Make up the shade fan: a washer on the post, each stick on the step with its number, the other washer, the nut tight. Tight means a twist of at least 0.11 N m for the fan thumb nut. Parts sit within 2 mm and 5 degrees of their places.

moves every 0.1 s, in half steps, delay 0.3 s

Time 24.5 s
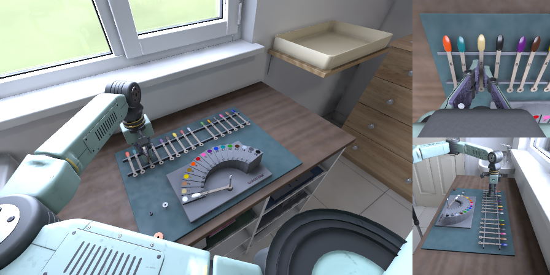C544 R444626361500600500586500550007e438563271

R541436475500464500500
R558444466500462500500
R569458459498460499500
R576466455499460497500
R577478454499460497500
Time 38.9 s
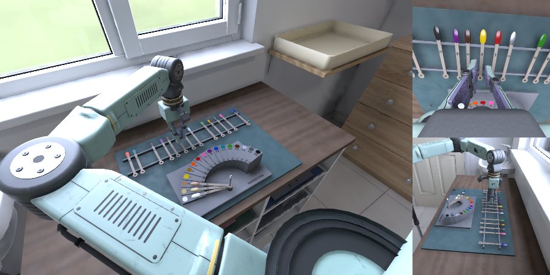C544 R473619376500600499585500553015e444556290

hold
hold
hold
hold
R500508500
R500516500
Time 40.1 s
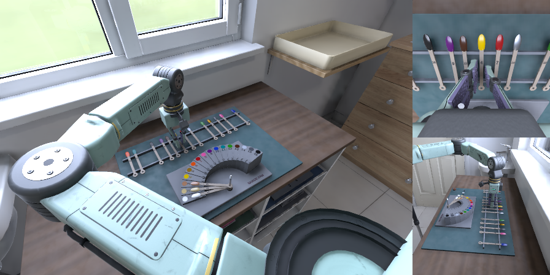C544 R472626377500600500586500550015e444560291

hold
hold
hold
hold
hold
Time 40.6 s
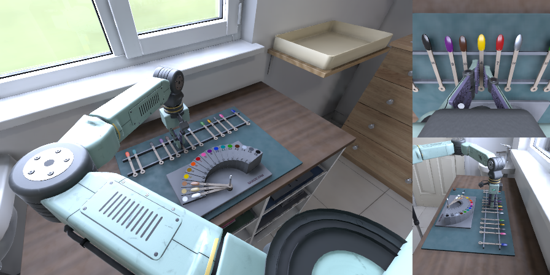C544 R472626377500600500586500550008e444560291

R500494500
R500482500500498500500
R504460493500490500500
R512436484500478500500
R524426465500470500500
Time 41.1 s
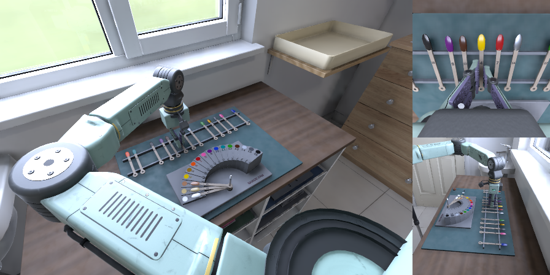C544 R472625377500600500586500550007e444560291

R537430443500464500500
R550444423500462500500
R555462414498462499500
R560478410498462499500
R562488406498460499500
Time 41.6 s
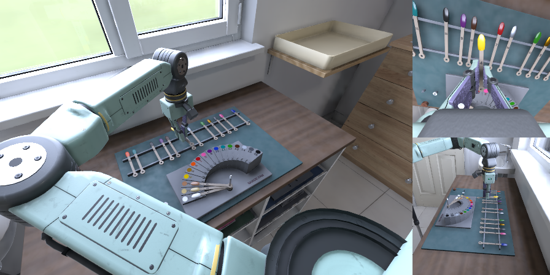C544 R477611370499600501574500567007e443551286

R562494406499460497500
R562498406497460496500
R557502415497464498500
R547506428498472499500
R532510451499480497500
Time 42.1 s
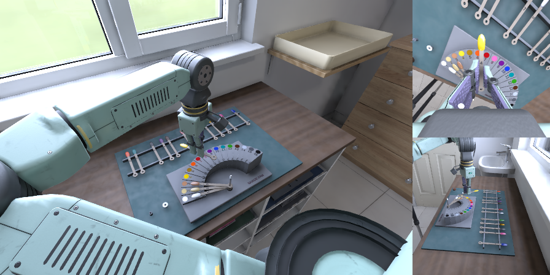C544 R493605344499600501544499590007e441543272

R517514473499488497500
R508514491
R503512499
R500508500
hold
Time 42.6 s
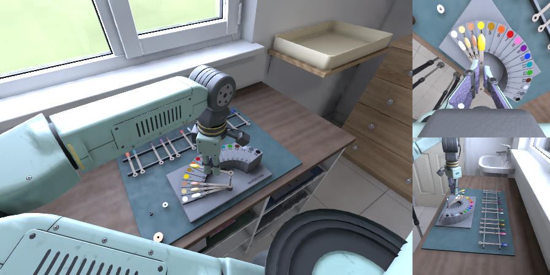C544 R502606331500600501526499597007e441540264

hold
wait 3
R502500501
R502502501
R501508503
R500512500
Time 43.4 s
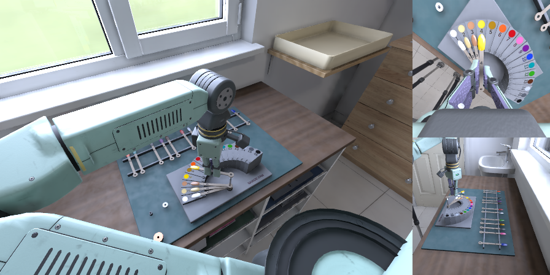C544 R502608331500600500526500597007e441540264

R500508500
hold
hold
hold
R500512500
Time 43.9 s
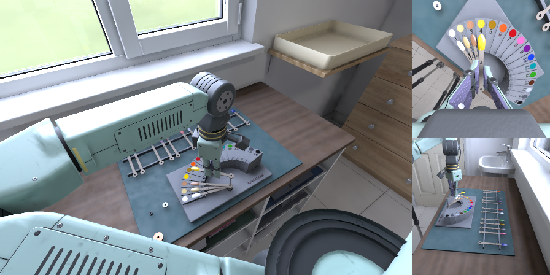C544 R502610331500600500526500597007e441541265

R500526500
R500542500
R500550500
R500544500
R500526500
R500510500
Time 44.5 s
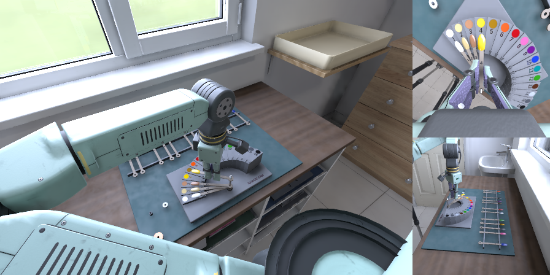C544 R502615331500600500526500597007e440543266

hold
hold
R500500500500500500510
R500500500500500500507
hold
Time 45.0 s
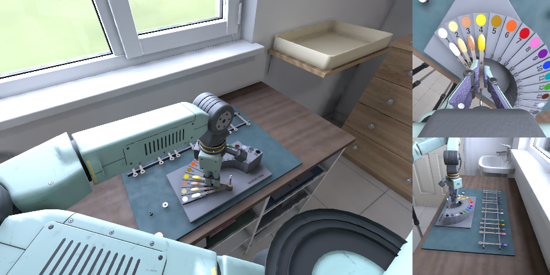C544 R502621331500600500526500597007e440546267

hold
R500498500
R500488500
R500476504500504500500
R502462522500512500500
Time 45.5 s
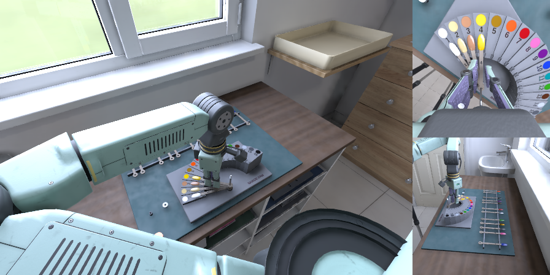C544 R502621331500600500526500597015e440546267

R504456546500520500500
R506466575500526500500
R506480595499532502500
R506492607500534500500
R507498610500534500500
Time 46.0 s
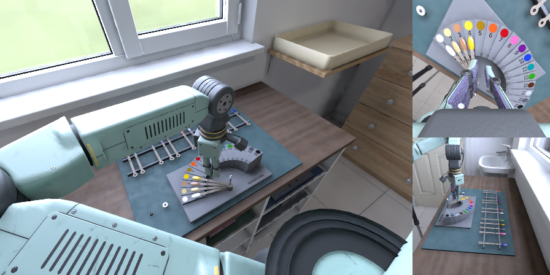C544 R503613337500600500535500594015e441544270

R506502611500534500500
R506504611502534501500
R505508609502534501500
R507512610502534501500
R505520609502534501500
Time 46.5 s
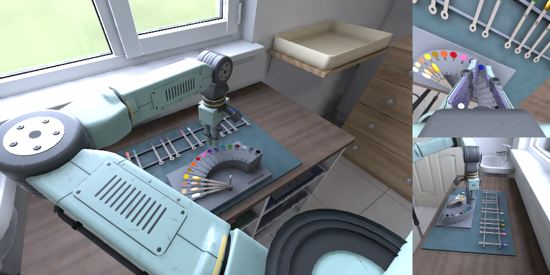C544 R505611362500600499559501581015e448546293

R506528604504534500500
R504536578504528500500
R502540554502522501500
R500536528502512501500
R499526511
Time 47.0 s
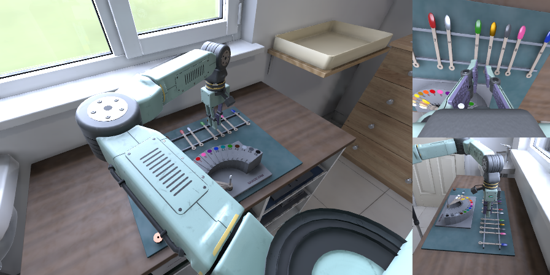C544 R507616392501600499582500557015e460552313

R499512502
hold
hold
hold
hold
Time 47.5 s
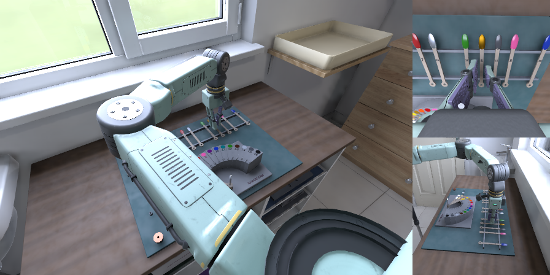C544 R507622397500600500586500551015e464557318

R500508500500502500500
R500518500
R500520500500500500500
R500516500
R500508500
hold
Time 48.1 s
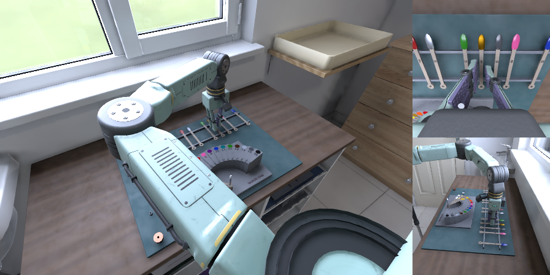C544 R507625397500600500586500550015e463558318

hold
R500500500500500500486
hold
hold
hold
hold
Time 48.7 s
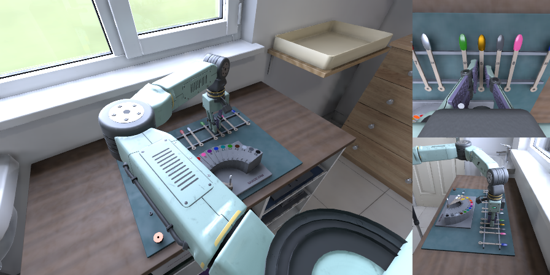C544 R507626397500600500586500551013e463559318

hold
R500492500
R501482498
R499462493500494500500
R497442480500486500500
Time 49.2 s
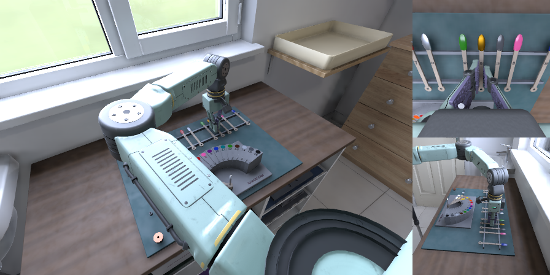C544 R507626397500600500586500551007e463559318

R496430459500480500500
R497432432500476500500
R494448412498474499500
R494462400498474499500
R494474393498474499500
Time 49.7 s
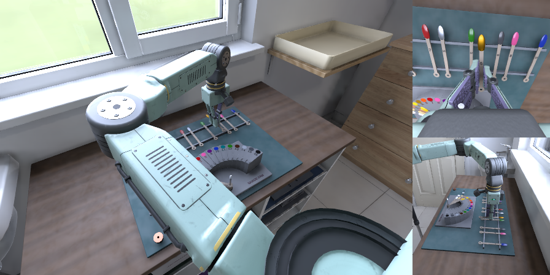C544 R506615393500600501582500558007e461553314

R495482391498474499500
R495490391497474498500
R494494389497472498500
R495500391496474500500
R495502391497474501500
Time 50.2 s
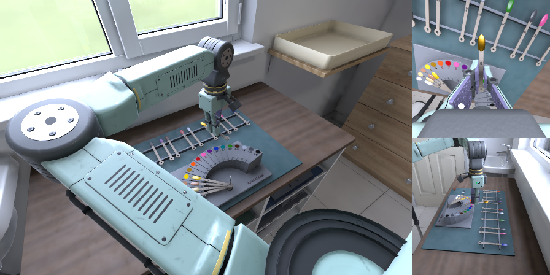C544 R505605368500600502566499575007e450544295

R497504404498478499500
R497506420498480499500
R497510448498486499500
R499514477
R500514491
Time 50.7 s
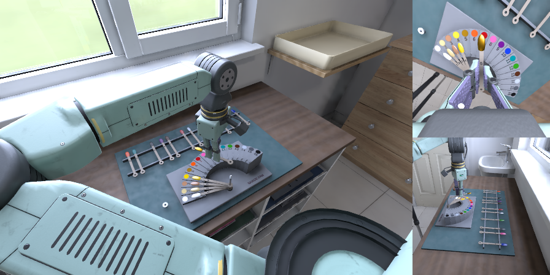C544 R503605340499600501547499588007e442541273

R501512498
R500508500
hold
hold
hold
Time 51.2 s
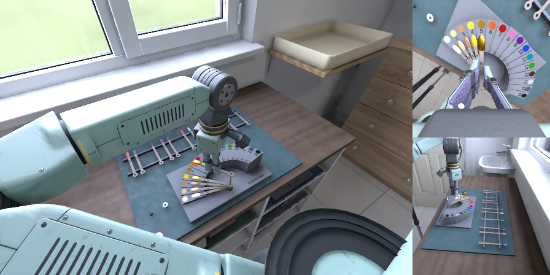C544 R503608333500600500542500591007e441541268

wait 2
R500504500
R500510500
R500520500
R500528500
R500540500
R500548500
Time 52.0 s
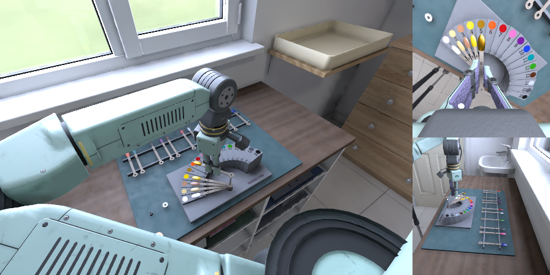C544 R503609333500600500542500591007e441542268

R500540500
R500526500
hold
hold
hold
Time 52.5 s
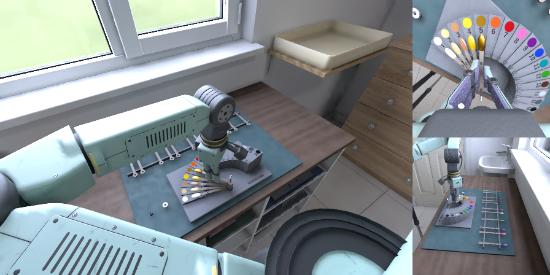C544 R503618333500600500542500591007e440546269

R500500500500500500510
R500500500500500500507
hold
hold
R500494500
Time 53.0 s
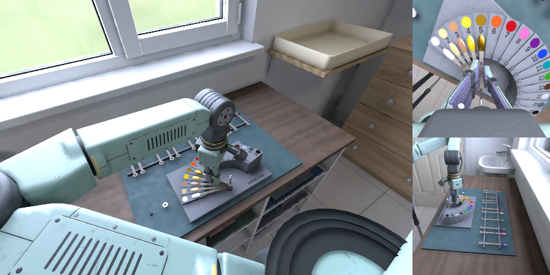C544 R503620333500600500542500591008e440547270

R497482501
R482472504500506500500
R456468512500512500500
R429474520500518500500
R405482527500522500500
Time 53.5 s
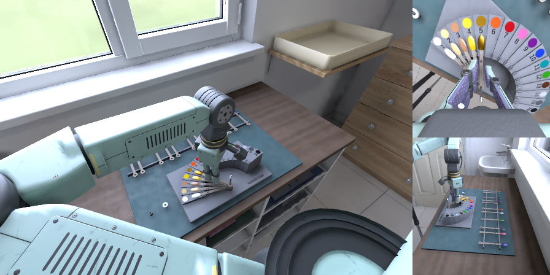C544 R503618333500600500543500591015e440546269

R392492529500526500500
R387496530500526500500
R385500529499526502500
R384504531499526502500
R386506532501528503500
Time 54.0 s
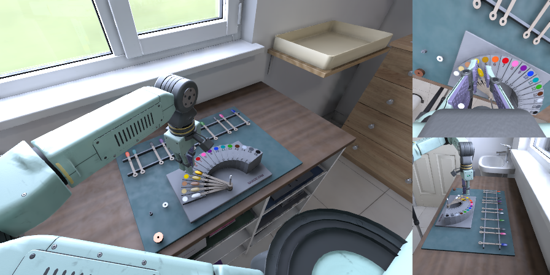C544 R481613339501600500558499581015e438548260

R386508532502528501500
R389512530501526503500
R389516530501526503500
R401524529501524503500
R421532522501520503500
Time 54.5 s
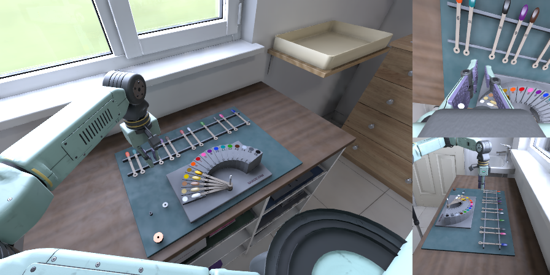C544 R452614347501600500576499565015e437553258

R450534515501514503500
R477528508502508501500
R495518504
hold
R502502501
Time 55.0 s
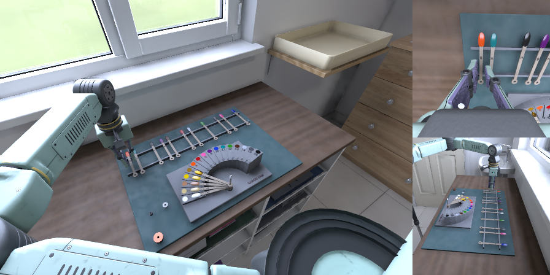C544 R432621353501600500586500551015e437558262

R500500500499500502500
R500500500
hold
hold
hold
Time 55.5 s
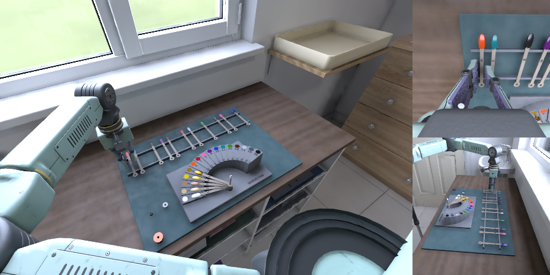C544 R431622353500600500586500550015e437560262

R500508500
R500518500
R500520500
R500516500
R500508500
R500504500
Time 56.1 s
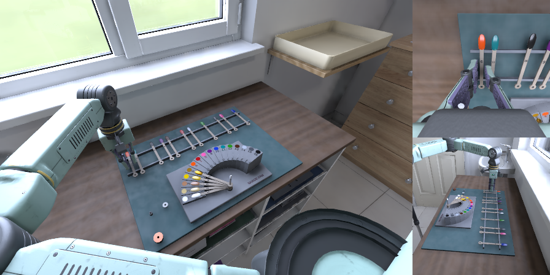C544 R432625353500600500586500550015e437560263

hold
R500500500500500500486
hold
hold
hold
hold
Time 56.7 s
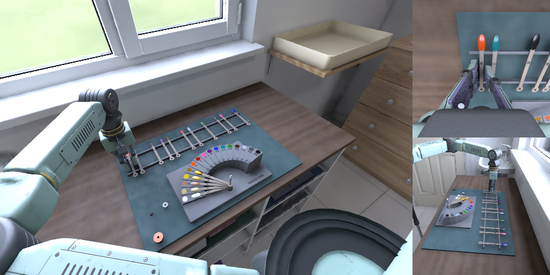C544 R432626353500600500586500550014e437561263

hold
R500494500
R500482500
R508464498500496500500
R522442494500492500500
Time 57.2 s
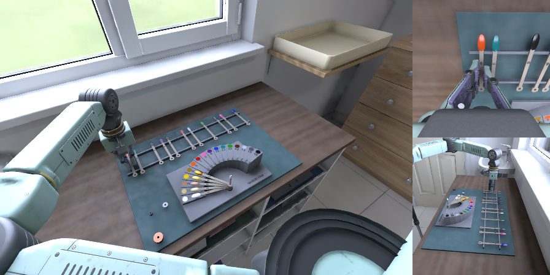C544 R432626353500600500586500550007e437561263

R543432490500488500500
R566436484500486500500
R587450480498484499500
R598460477499482497500
R602474474499484497500
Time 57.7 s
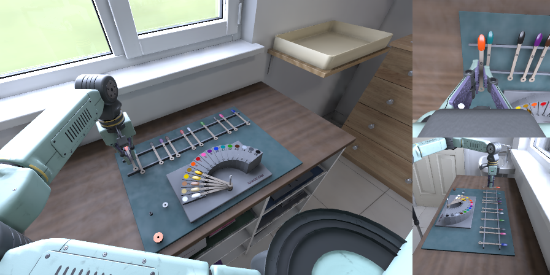C544 R436615352500600500584500555007e437555261

R606482475499484497500
R606488475498484499500
R608492476498482499500
R605496476501484498500
R608498476501484498500
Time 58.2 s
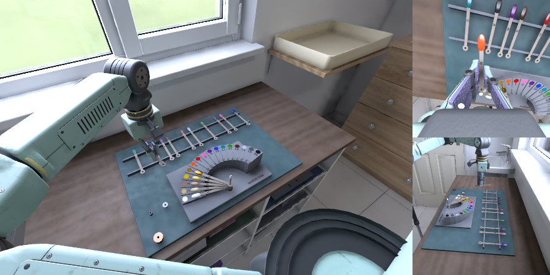C544 R460606346499600500575500566007e438548258

R609500474499484497500
R603502475499484497500
R590504479499486497500
R574506482499488497500
R548510488498492499500
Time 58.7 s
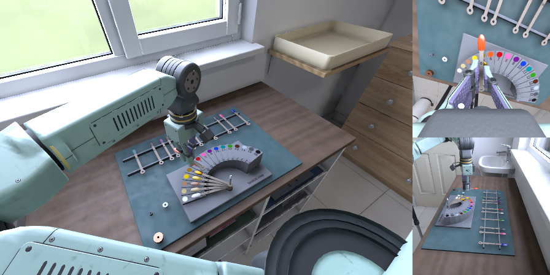C544 R488605339499600500564500577007e440542262

R524514495
R509514500
R502510501501500498500
R500506500
hold
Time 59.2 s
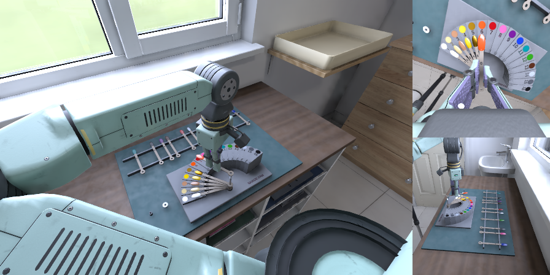C544 R504607335499600499557501582007e442539270

hold
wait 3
R500506500
R500512500
R500520500
R500526500
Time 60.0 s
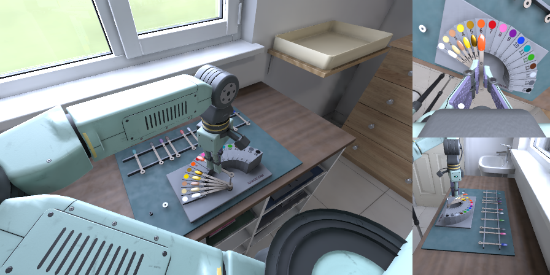C544 R504608335500600500557500582007e442540270

R500536500
R500544500
R500538500
R500522500
R500508500
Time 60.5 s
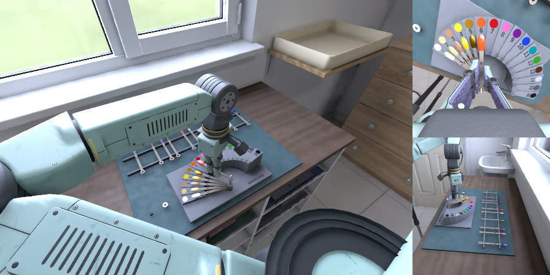C544 R504613335500600500557500582007e441543271

hold
hold
hold
R500500500500500500510
R500500500500500500507
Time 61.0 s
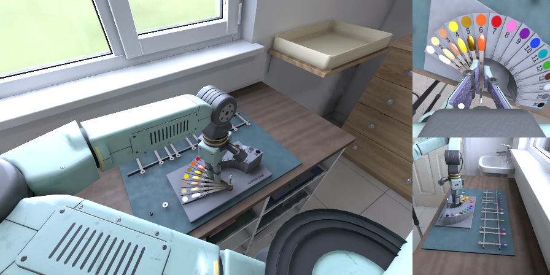C544 R504619335500600500557500582007e441545272

hold
hold
R500494500
R500484500
R494474510500504500500
R484468528500510500500
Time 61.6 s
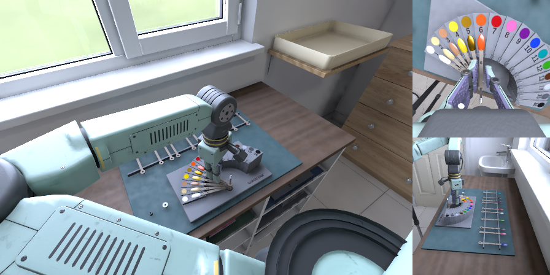C544 R504619335500600500557500582015e441545272

R471470552500516500500
R459480573500520500500
R452492585500522500500
R449500591500522500500
R447504594502522501500
